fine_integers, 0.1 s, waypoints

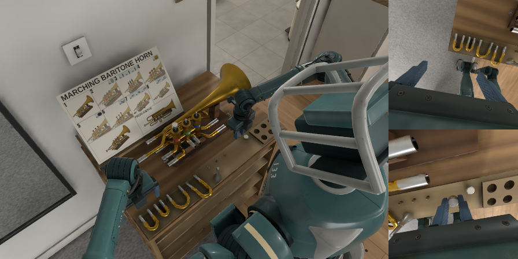R 421 -172 74, 0 0 -100, 3 -100 0, 21. L 349 328 247, 1 0 -100, 0 -100 0, 110. Base. Camera -20 396 1037, 48 -37 -80, -64 -77 -3
42082,-17190,7401,-31395,-436,-49,2148,34900,32839,24749,31371,-2,132,11000,0,0,0

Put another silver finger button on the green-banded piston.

43541,-15233,11953,-31363,-1394,19,1743,34874,32903,24761,31413,1,0,11000,6,6,0
